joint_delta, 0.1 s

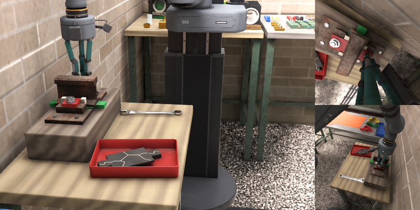R joints 11 35 44 98 -12 44 -39, 482 -318 147, -1 0 -100, -32 -95 1, 18. Torso joints 804. Base. Camera 1583 81 521, -92 -14 -37, -14 99 -1

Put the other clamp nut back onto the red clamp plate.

R468543512479499514762494
